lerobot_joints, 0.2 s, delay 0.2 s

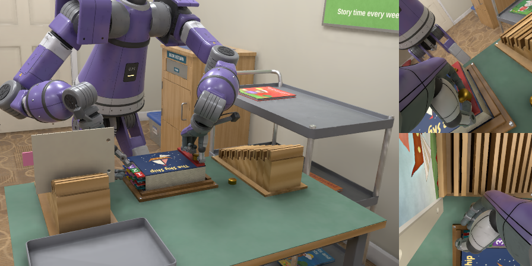R joints 7 40 6 126 50 -84 159, 392 -256 92, 66 57 -50, -38 -32 -87, 27, tips 15 26 124, 21 68 125, 4 68 125, -12 69 122. L joints 91 -2 -90 52 95 -106 -141, 427 -19 74, 0 0 -100, 95 -30 0, 12, tips 17 -27 107, 17 -66 108, 7 -44 74, -10 -41 66. Torso joints 456. Base. Camera 1275 -801 538, -70 65 -31, 67 74 4
{"right_j1.pos": 7.1, "right_j2.pos": 39.6, "right_j3.pos": 5.9, "right_j4.pos": 126.0, "right_j5.pos": 49.9, "right_j6.pos": -83.8, "right_j7.pos": 158.8, "right_grip.pos": 28, "right_thumb_x.pos": 15.3, "right_thumb_y.pos": 25.7, "right_thumb_z.pos": 124.5, "right_index_x.pos": 20.9, "right_index_y.pos": 68.0, "right_index_z.pos": 125.3, "right_middle_x.pos": 4.1, "right_middle_y.pos": 68.0, "right_middle_z.pos": 125.3, "right_ring_x.pos": -12.4, "right_ring_y.pos": 69.0, "right_ring_z.pos": 121.7, "left_j1.pos": 90.6, "left_j2.pos": -2.4, "left_j3.pos": -90.4, "left_j4.pos": 51.7, "left_j5.pos": 94.6, "left_j6.pos": -106.1, "left_j7.pos": -140.6, "left_grip.pos": 13, "left_thumb_x.pos": 17.3, "left_thumb_y.pos": -27.4, "left_thumb_z.pos": 106.6, "left_index_x.pos": 17.4, "left_index_y.pos": -65.8, "left_index_z.pos": 107.8, "left_middle_x.pos": 6.6, "left_middle_y.pos": -43.5, "left_middle_z.pos": 74.2, "left_ring_x.pos": -10.0, "left_ring_y.pos": -40.6, "left_ring_z.pos": 65.9, "t1.pos": 456.1, "forward.pos": 0.0, "left.pos": 0.0, "turn_left.pos": 0.0}

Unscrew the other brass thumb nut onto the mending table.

{"right_j1.pos": 7.2, "right_j2.pos": 39.6, "right_j3.pos": 5.9, "right_j4.pos": 126.1, "right_j5.pos": 49.9, "right_j6.pos": -83.9, "right_j7.pos": 158.9, "right_grip.pos": 29, "right_thumb_x.pos": 15.2, "right_thumb_y.pos": 25.6, "right_thumb_z.pos": 124.5, "right_index_x.pos": 20.9, "right_index_y.pos": 68.7, "right_index_z.pos": 124.9, "right_middle_x.pos": 4.1, "right_middle_y.pos": 68.2, "right_middle_z.pos": 125.4, "right_ring_x.pos": -12.4, "right_ring_y.pos": 68.9, "right_ring_z.pos": 121.7, "left_j1.pos": 88.5, "left_j2.pos": 4.3, "left_j3.pos": -85.0, "left_j4.pos": 56.2, "left_j5.pos": 99.6, "left_j6.pos": -98.1, "left_j7.pos": -120.2, "left_grip.pos": 0, "left_thumb_x.pos": 17.0, "left_thumb_y.pos": -33.0, "left_thumb_z.pos": 104.4, "left_index_x.pos": 18.6, "left_index_y.pos": -58.5, "left_index_z.pos": 104.8, "left_middle_x.pos": 6.6, "left_middle_y.pos": -43.5, "left_middle_z.pos": 71.2, "left_ring_x.pos": -9.9, "left_ring_y.pos": -40.6, "left_ring_z.pos": 62.9, "t1.pos": 455.9, "forward.pos": 0.0, "left.pos": 0.1, "turn_left.pos": 0.0}
